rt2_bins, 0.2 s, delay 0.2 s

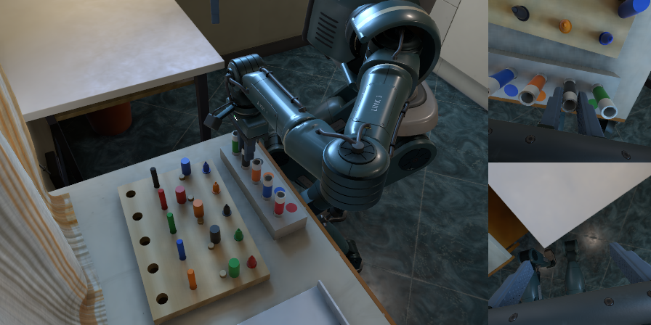R 372 -187 222, 0 0 -100, 0 -100 0, 110. L 318 231 90, 0 0 -100, 36 -93 0, 21. Base. Camera 375 849 727, -6 -67 -74, -100 7 1

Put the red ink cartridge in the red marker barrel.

0 128 128 128 128 128 128 0 128 128 128 128 128 128 176 128 128 128
